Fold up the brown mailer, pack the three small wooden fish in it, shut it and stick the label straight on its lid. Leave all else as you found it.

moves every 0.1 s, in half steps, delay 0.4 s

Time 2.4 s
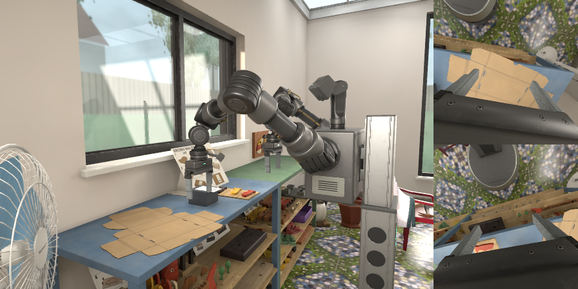C505 R564562578500600500445500416110e587477635 L484571512500600500445500416110e520482465

hold
R500496500 L500496500
R500486500e500488500 L500486500e500488500
R500474500e500472500 L500472500e500472500
R502460501e500460500 L502460501e500458500
R502450501e503452500 L502450501e502452501
R502442501e506448499 L502442501e504448501
R500446500e503450500 L500446500e503452500
R501452498e500454500 L500452500e500454500
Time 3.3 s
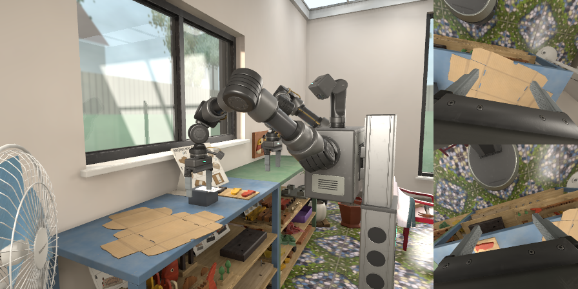C505 R564559578500600500445500416110e587474635 L483568512500600500445500416110e520479465

R500456500e498456499 L500456500e500454500
R500456500e500454500 L500454500e500454500
R500454500e500454500 L500454500e500454500
R502454501e500454500 L500454500e500454500
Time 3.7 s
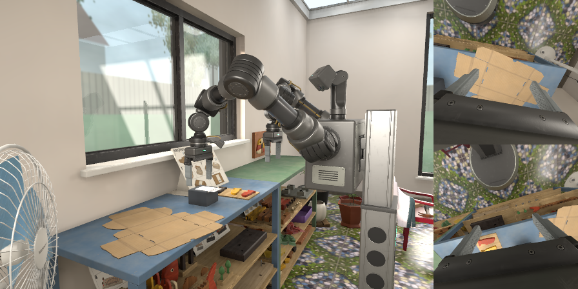C505 R564549578500600500445500416110e588465635 L484558512500600500445500416110e520470465

R502454501e500456500 L500454500e500454500
R500458500e500456500 L502456501e500456500
R500456500e500456500 L502456501e500456500
R500458500e498456499 L500458500e498458499
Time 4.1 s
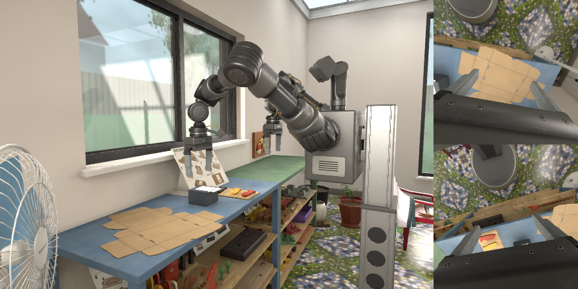C505 R564540578500600500445500416110e588456635 L483549512500600500445500416110e520461465

R500456500e499456502 L500456500e498456499
R500458500e497456500 L500458500e498456499
R502466501e494462501 L500466500e496460499
R502478501e494474501 L500478500e496472499
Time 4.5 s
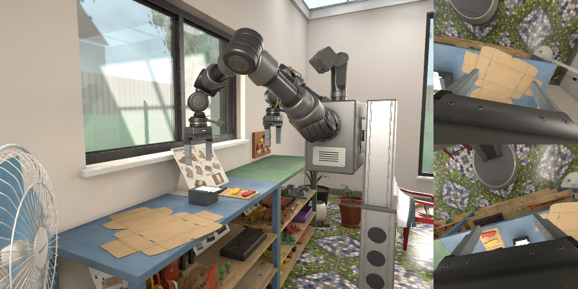C505 R564532578500600500445500416110e588447635 L484541512500600500445500416110e520452465

hold
hold
hold
hold
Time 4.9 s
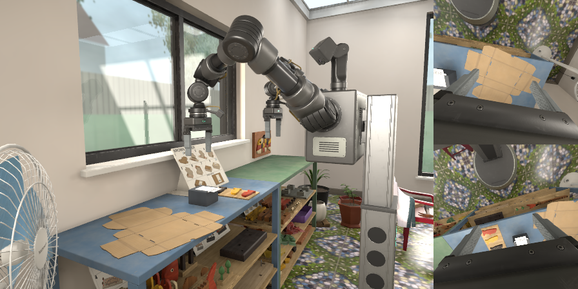C505 R564523578500600500445500416110e587438635 L484533512500600500445500416110e520443465

hold
R494510532496524505500
R484524565492548511500
R481532587489562515500
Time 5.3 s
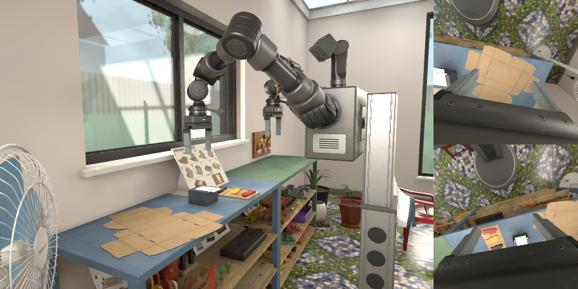C505 R564522578500600500445500416110e587437635 L483531512500600500445500416110e519442465

R480532592489564515500
R482530589492564514500
R485526585492564514500
R487520579492562511500
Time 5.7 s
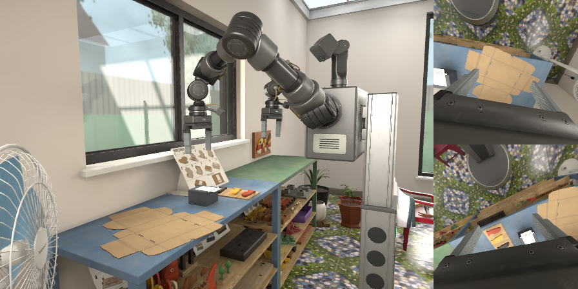C505 R562525585495600497430495429110e587439642 L483531512500600500445500416110e519442465

R491514580489564509500 L501500498
R495508578486564505500
R497500575486564502500e546512556
R501496570487564501500e547508551
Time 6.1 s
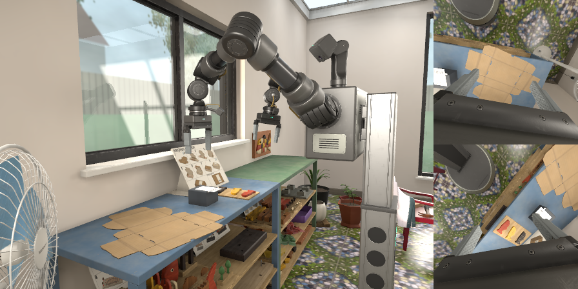C505 R558530603484599495407483466110e592446659 L483531512500600500445500416110e519442465

R505494568487562501500e551508549
R505492568486564502500e557498544
R505492568486560502500e558488535
R503494547490538500500e539488518
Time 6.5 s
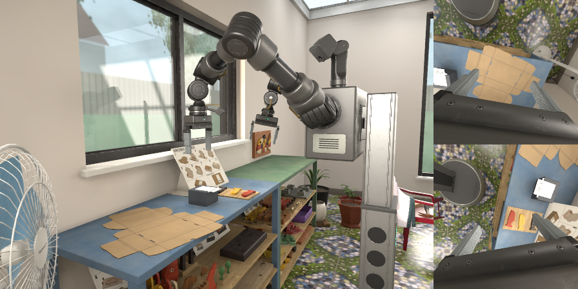C505 R557532618479598494403480511110e600451673 L484531512500600500445500416110e520442465

R502498521496516499500
hold
hold
hold
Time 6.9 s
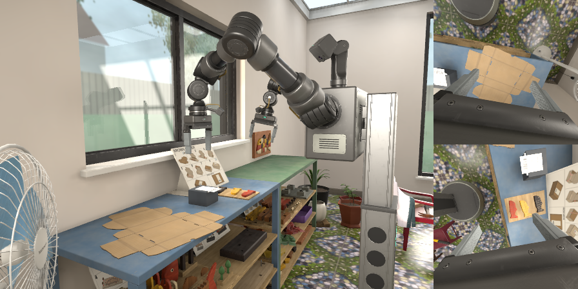C505 R558530631476597495416482551110e610451681 L484531512500600500445500416110e520442465

hold
hold
hold
hold
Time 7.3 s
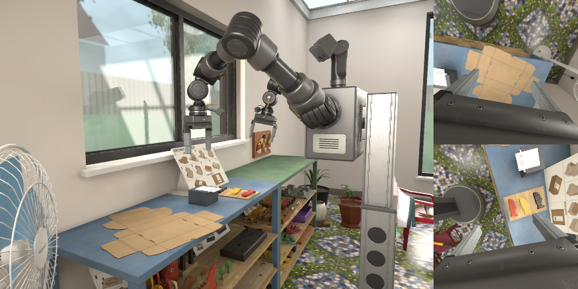C505 R558530632476597494417483554110e612450683 L483531512500600500445500416110e520442465

hold
hold
L501500498
L501498496503502500500
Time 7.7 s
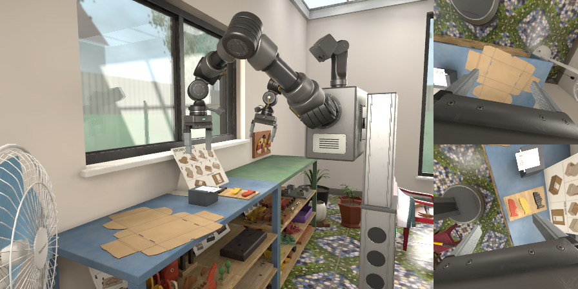C505 R558530632476597494417483554110e612450682 L484531512500600500445500416110e520442465

L500498490506502499500
L501498486508502499500e512504474
R501498498 L500500483510504500500e517504470
L501500481512506501500e519506464
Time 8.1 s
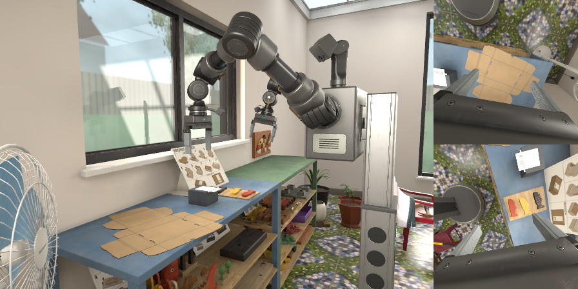C505 R558530632476597494417483553110e612450682 L484531512500600500445500416110e520442465

L503502480514508501500e520514455
L503502480517510500500e524518450
L504506481520512500500e525526446
L506508482524512500500e527532443
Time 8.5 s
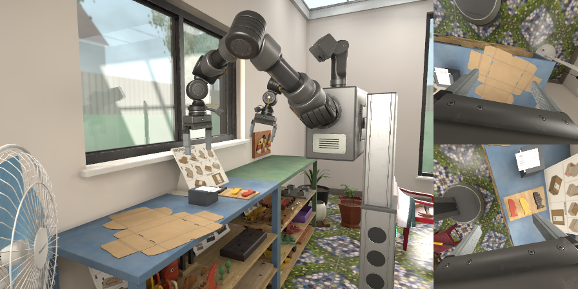C505 R558530632476597494417483553110e612450683 L484531510501600505444504417110e522443460

L509512487526514502500e528538438
L511516491530518502500e528546438
L514518501532520504500e525554442
L515520511534524505500e521562444
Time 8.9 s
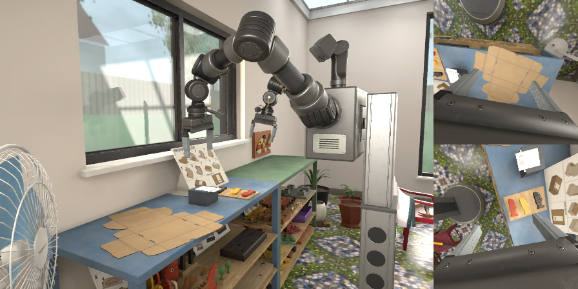C505 R558530632476597494417483553110e613450683 L484532505501598518437515423110e526447451

L516520522537526507500e518570449
L516520532540528509500e514578453
L520520544543532512500e509586460
L522518558545534513500e501588471
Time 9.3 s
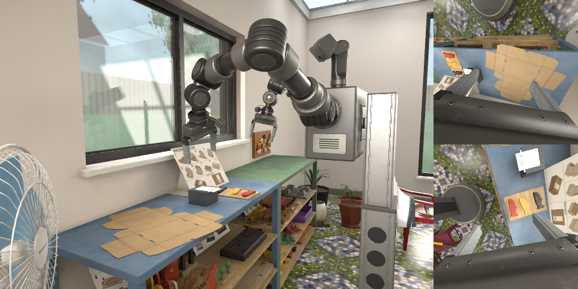C505 R558530632476597494417483553110e613450683 L486534504502593536430527434110e532455438

L526514573547536517500e494594481
L527508584547538520500e486596492
L532502592545540523500e476594502
L534500596542540523500
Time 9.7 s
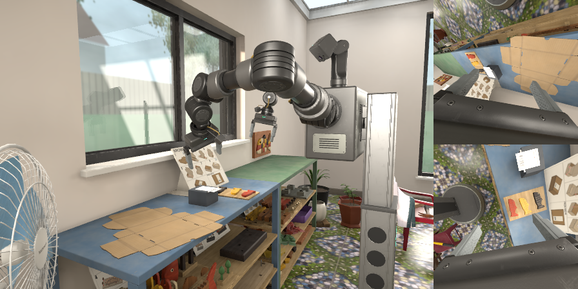C505 R558530632476597494417483553110e612450683 L490539511507579561415537462110e535470429

L536498600538538526500e460584528
L537498602533536526500e451574541
L541496604526536529500e447560553
L545496605519538531500e440548565
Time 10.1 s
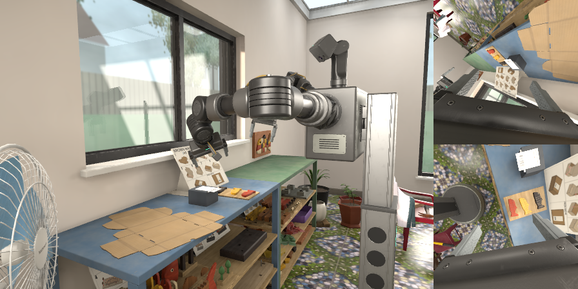C505 R558530632476597494417483553110e613450682 L496540528516558580405531497110e532489427

L549496603514538535500e436534574
L551492597513540537500e438518578
L553490591509540539500e439506584
L555490585507540542500e440490590
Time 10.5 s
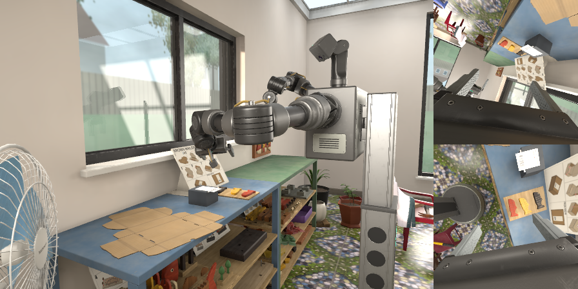C505 R558530632476597494417483553110e612450683 L503540548528545585404510527110e523504435

L553490576504540545500e440470592
L551492569502542548500e445456596
L546492559499542549500e453448595
L542492551498540550500e460438592
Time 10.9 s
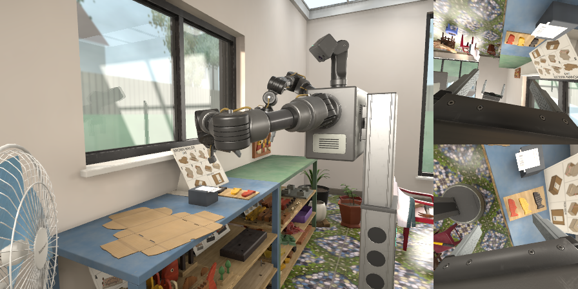C505 R558530632476597494417483553110e612450682 L513539567539548579416484551110e510509450

L535494540498538550500e470428582
L526496532495538551500e479424583
L518496523493536550500e487416575
L510496517493534550500e496412569
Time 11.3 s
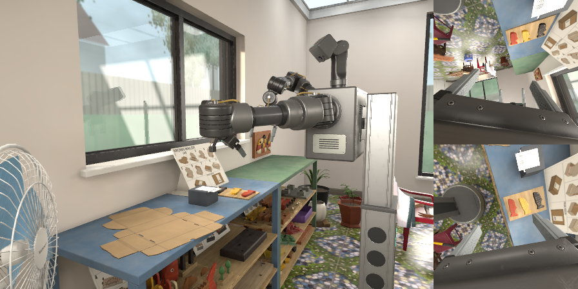C505 R558530632476597494417483553110e613450682 L522537581543560567443460572110e499502468

L502496511492532549500e503414564
L495494506491528546500e509418559
L490494503491526543500e515418551
L486492499491524543500e518422543
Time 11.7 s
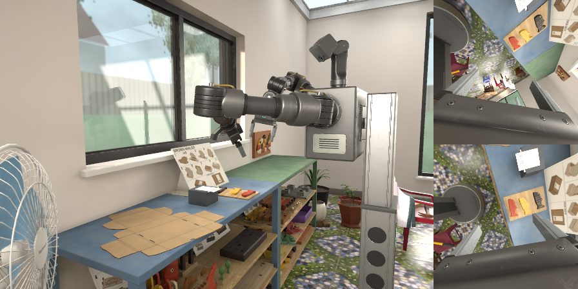C505 R558530632476597494417483553110e612450682 L527536587535576555479449583110e495487485

L482490497491522540500e521430540
L481488496491518536500e522436534
L479488495492516531500e523442529
L479488495493514527500e522450524
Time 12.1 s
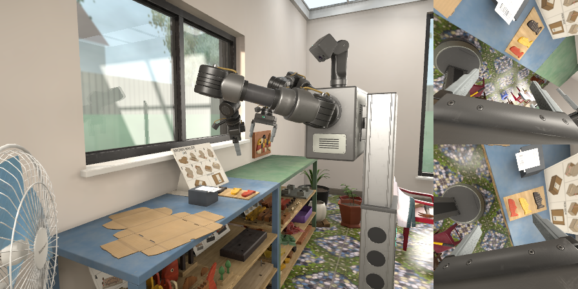C505 R558530632476597494417483553110e612450682 L526535588519587545512453587110e496470496

L482488494492512524500e520456520
L485490494493508520500e518466516
L488492496495506516500e513474512
L491494499497504510500e510482507
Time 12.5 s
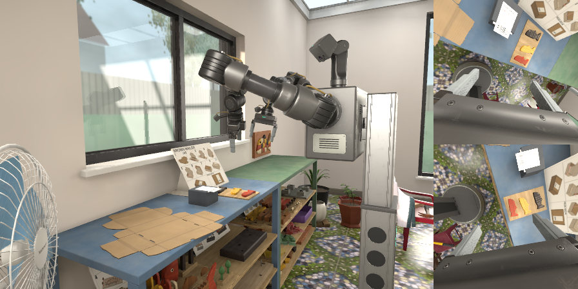C505 R558530632476597494417483553110e612450682 L522534587505592539531462587110e500458503

hold
L498498499499500502500
hold
hold
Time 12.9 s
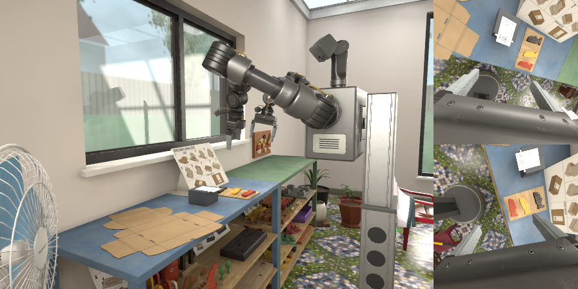C505 R558530632476597494417483553110e612450682 L519531586493594534542471586110e504451506

hold
B500500497
B501500491
B502500483
B502500475
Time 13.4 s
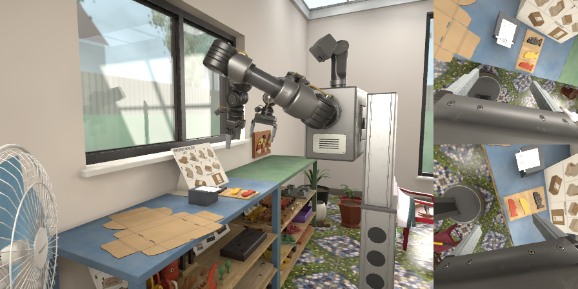C505 R558530632476597494417483553110e613450682 L519531586492594534543473586110e505449507

B502500466
R503500502 L502500504 B503500459
B504500451
B505500445
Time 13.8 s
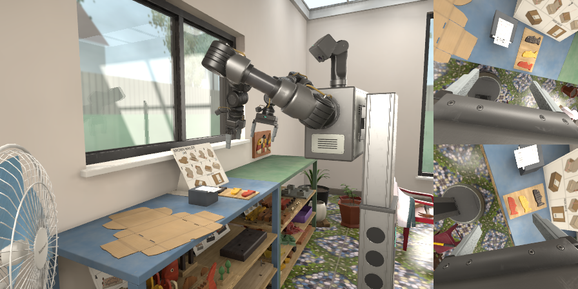C505 R560530635476597495419483556110e615450683 L519531590493594534546472585110e503449510

R500500503 B505500439
B506500433
B506500428
R503500500 L503500500500502500500 B507500424
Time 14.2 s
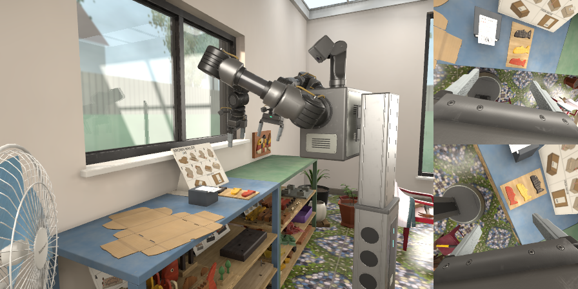C505 R571530645476597498427483566110e630450686 L525531606497594535556473578110e499449527

B507500420
R503500500 L502500501 B507500417
B507499415
L503498500 B507499415
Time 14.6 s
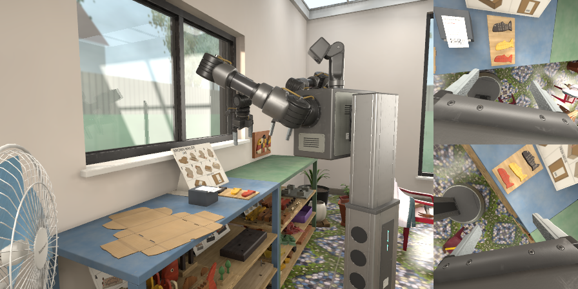C505 R589530658476597503441483579110e655450686 L536531629504594535570473565110e495449555

B507499414
B507499414
B508499415
B507499418
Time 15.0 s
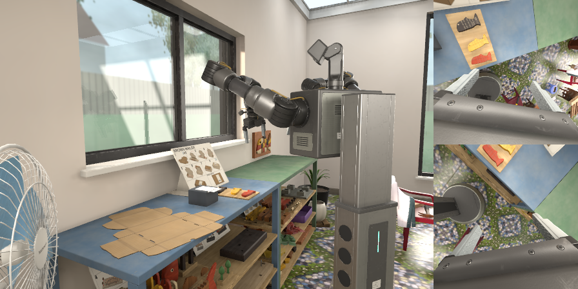C505 R615530669477597509462483591110e685450680 L556531653513594532585473546110e498449591

B507500421
B506500424
B506500429
B506500434
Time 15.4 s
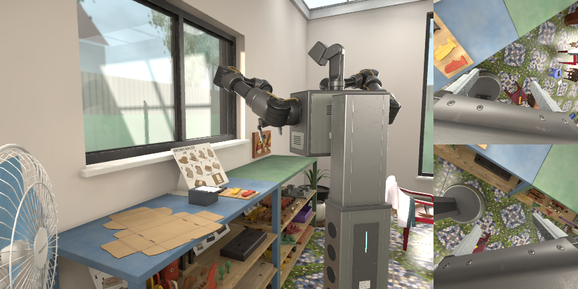C505 R643530672480597514486483598110e714450666 L583531672521594528593473523110e511449626

L498500499 B506500439
B505500445
R497500500 B504500452
B503500461
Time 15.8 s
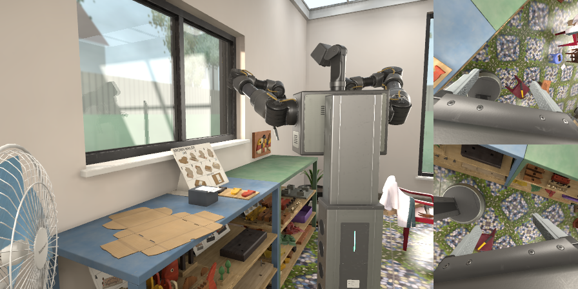C505 R668530670484597518507483598110e736450648 L608531682526594523596473503110e529449654

L497498498 B502500468
B502500476
B502500484
R496500502 L496500502500498500500 B501500492
